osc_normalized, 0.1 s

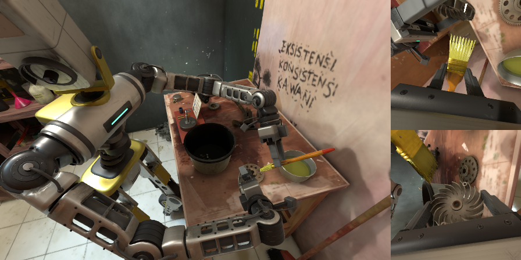R 500 52 898, -26 80 -55, 49 -37 -78, 106. L 582 112 981, 40 -59 -70, 36 80 -47, 40. Base. Camera 479 -292 1474, -30 66 -69, 94 33 -9

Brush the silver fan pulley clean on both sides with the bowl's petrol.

[0.000, 0.000, 0.000, 0.000, 0.000, 0.000, -0.74, -0.066, -0.036, -0.006, -0.040, 0.019, -0.028, 0.46, 0.000, 0.000, 0.000]
